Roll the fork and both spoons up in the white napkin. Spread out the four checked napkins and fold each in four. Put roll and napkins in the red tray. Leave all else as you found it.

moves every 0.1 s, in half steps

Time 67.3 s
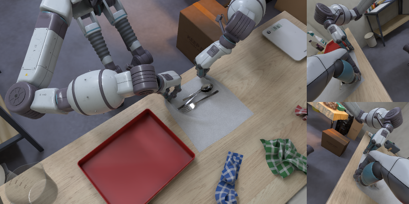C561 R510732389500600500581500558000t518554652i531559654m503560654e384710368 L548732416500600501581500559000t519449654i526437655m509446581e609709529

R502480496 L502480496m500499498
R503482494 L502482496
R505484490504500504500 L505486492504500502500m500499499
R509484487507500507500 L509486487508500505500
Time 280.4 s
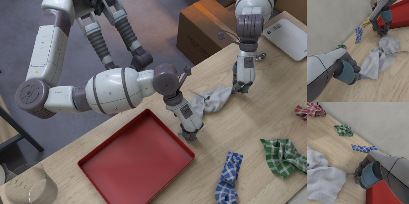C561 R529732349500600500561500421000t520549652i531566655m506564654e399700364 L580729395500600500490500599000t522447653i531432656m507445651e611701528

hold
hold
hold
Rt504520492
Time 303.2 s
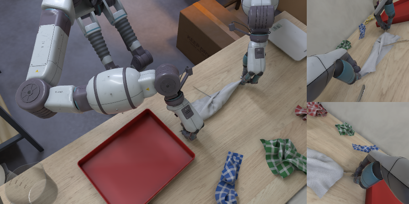C561 R529732349497600503561504421000t524548652i530566655m506560652e400699363 L591728406500600500490500599000t522445652i532431657m507446651e612699542

hold
hold
hold
hold
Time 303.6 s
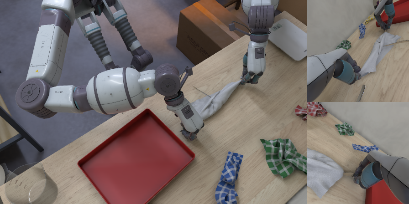C561 R529732349497600503561504421000t524548652i530566655m506560652e400699363 L591728406500600500490500599000t522445652i532431657m507446651e612699542

hold
hold
hold
hold
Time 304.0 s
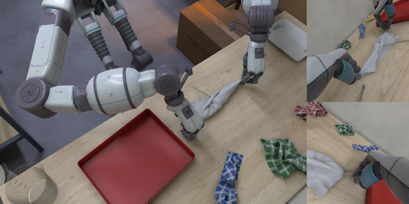C561 R529732349497600503561504421000t524548652i530566655m506560652e400699363 L591728406500600500490500599000t522445652i532431657m507446651e612699542

hold
hold
hold
hold
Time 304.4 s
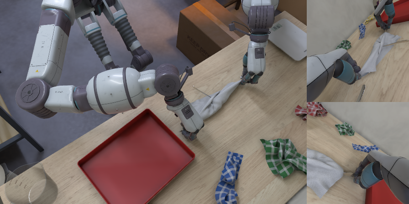C561 R529732349497600503561504421000t524548652i530566655m506560652e400699363 L591728406500600500490500599000t522445652i532431657m507446651e612699542

L502500502
L498500498
L494502495
L491502493
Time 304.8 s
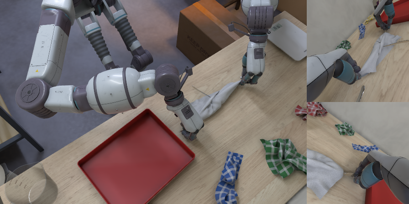C561 R528732349497600503561504421000t524548652i530566655m506560652e400699363 L590728405500600500490500599000t522445652i532432657m507446651e612699541

Rm500496497 L489500491
L487500491
L489500493
L493500493
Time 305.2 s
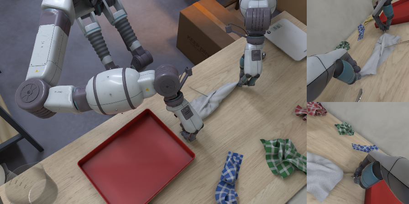C561 R528732349497600503561504421000t522549652i530566655m506561652e400699363 L588728403500600500490500599000t522446652i531432657m507446651e612700538

Ri498473486m501494497
L498500498
hold
hold
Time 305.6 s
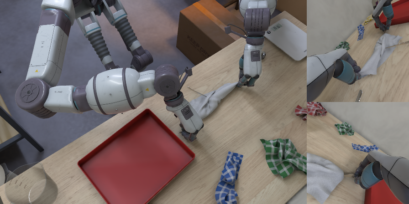C561 R528732349497600503561504421000t520548652i530566655m507562653e400699363 L587728403500600500490500599000t522446652i531432657m507446651e612700537

hold
hold
hold
hold
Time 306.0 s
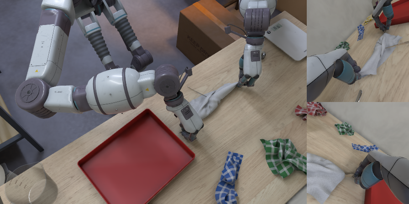C561 R528732349497600503561504421000t520548652i530566655m507562653e400699363 L587728403500600500490500599000t522446652i531432657m507446651e612700537

hold
hold
hold
hold
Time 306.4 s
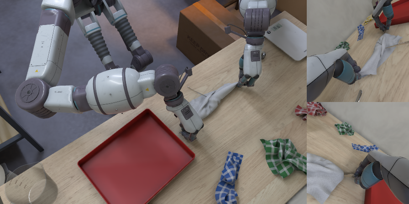C561 R528732349497600503561504421000t520548652i530566655m507562653e400699363 L587728403500600500490500599000t522446652i531432657m507446651e612700537

hold
hold
hold
hold
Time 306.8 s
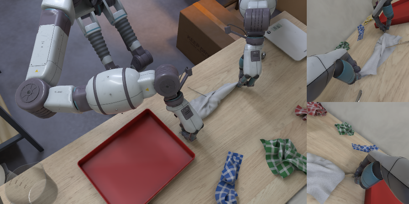C561 R528732349497600503561504421000t520548652i530566655m507562653e400699363 L587728403500600500490500599000t522446652i531432657m507446651e612700537

hold
hold
hold
hold
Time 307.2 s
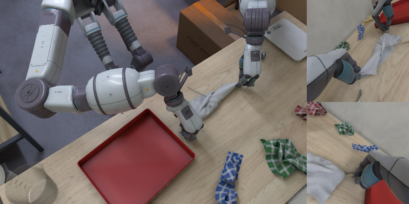C561 R528732349497600503561504421000t520548652i530566655m507562653e400699363 L587728403500600500490500599000t522445652i531432657m507446651e612700537

hold
hold
Rt493526488m500493496
hold
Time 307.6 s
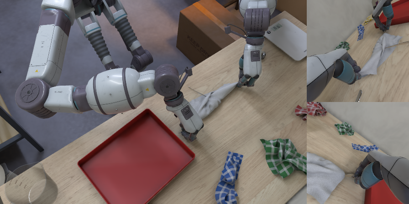C561 R528732349497600503561504421000t520548652i530566655m507562653e400699363 L587728403500600500490500599000t522445652i531432657m507446651e612700537

hold
hold
hold
hold
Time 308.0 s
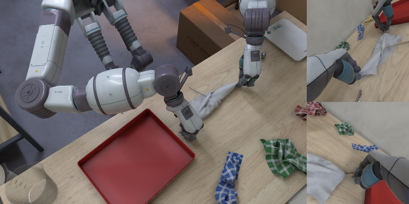C561 R528732349497600503561504421000t520548652i530566655m506561652e400699363 L587728403500600500490500599000t522445652i531432657m507446651e612700537

hold
hold
hold
hold
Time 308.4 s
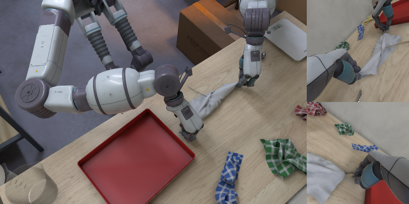C561 R528732349497600503561504421000t520548652i530566655m506561652e400699363 L587728403500600500490500599000t522445652i531432657m507446651e612700537

hold
hold
hold
hold
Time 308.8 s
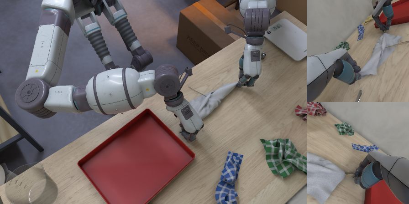C561 R528732349497600503561504421000t520548652i530566655m506561652e400699363 L587728403500600500490500599000t522445652i531432657m507446651e612700537

hold
Rm500492495
hold
hold
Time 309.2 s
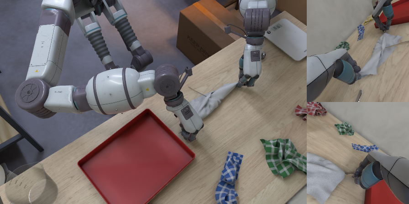C561 R528732349497600503561504421000t520548652i530566655m505561652e400699363 L587728403500600500490500599000t522445652i531432657m507446651e612700537

Ri499473486m502491495
hold
hold
Rm500494496
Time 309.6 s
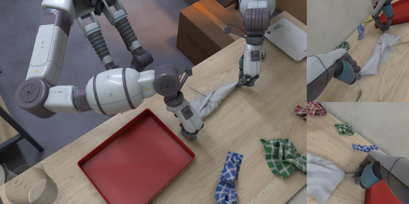C561 R528732349497600503561504421000t520548652i529565655m508561652e400699363 L587728403500600500490500599000t522445652i531432657m507446651e612700537

hold
hold
hold
Lt503475488i497527489m500501499
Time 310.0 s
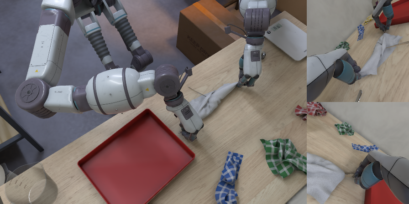C561 R528732349497600503561504421000t520548652i529565655m507562652e400699363 L587728403500600500490500599000t522445652i531432657m507446651e612700537

Lt501493496i498510496m499491502
Lt499514500i499492498m499473506
Lt500520501i499491497m499477504
Lt499524502i499482499m499484502
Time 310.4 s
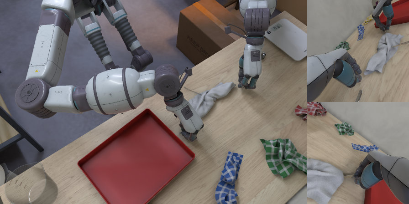C561 R528732349497600503561504421000t518548652i529563654m507564653e400699363 L587728403500600500490500599009t522456652i530427654m506426655e612700538

Rt496526489i499477488m499490495 Lt499513501i500489500m500491499
Rt506526491i499484492m499486493 Lt500504500i500495500
Rt514524493i500496498m500481490
Rt516524492i500499499m502479488 Li500501500
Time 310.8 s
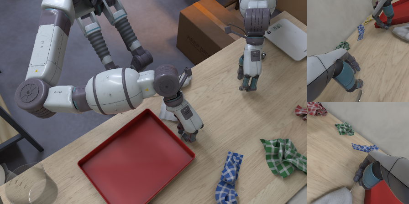C561 R528732349497600503562504421000t504550650i529547646m506567655e399699364 L587728403500600500490500599031t522468653i530416654m506417654e612700538

Rt517525492
Rt517525491m498481489
hold
Rt520525491i500499499m501479487
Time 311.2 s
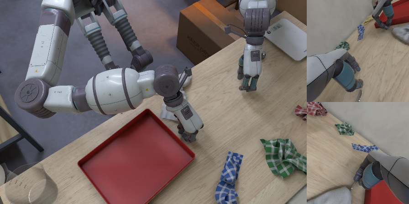C561 R528732349497600503562504421000t504550650i529548647m504567655e399699363 L587728403500600500490500599031t522468653i530417655m506417654e612700538

hold
Rt523527491i500498499m505479487
Rt524527491i501499500
L500494502t500502500i500497500m500497500
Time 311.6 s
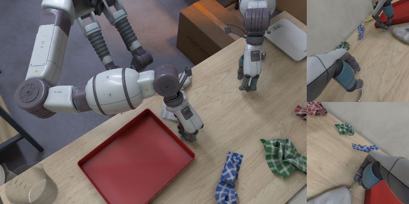C561 R528732349497600503562504421000t505549650i528549647m505567654e399699363 L587728403500600500490500599031t522468653i530417655m506417654e612700538

Rt525528490i501500500 L498486502
L496476502
Rt526528489i499497498m502478486 L494470501
L494468501
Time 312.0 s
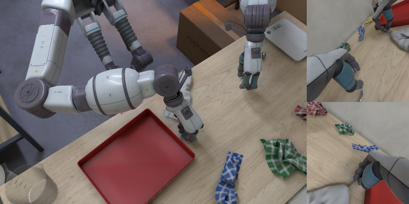C561 R528732349497600503562504421000t507549650i530553649m506567654e399699363 L586725403500600500490500599035t521470653i530414655m506414654e612698537

Rt526528489i499494497 L492472501
Rt527529489i500494498 L490476501
L486484501500502500500
Rt528530488 L478488498500506500500
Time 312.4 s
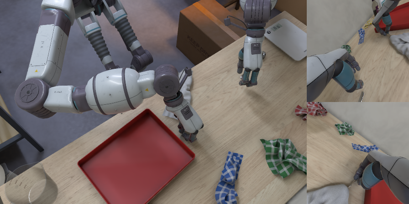C561 R528732349497600503562504421000t511548652i529556651m506566654e399699363 L584719403500600500490500600036t521470653i530414655m506414654e612697536

L466492495500510500500e500492484
Rt515532486i500485492m501484489 L455492490500514500500e500490480
Rt505531487i500480490m501491495 L443494485500518500500
Rt494524490i500476488m500498499 L433492482500522500500
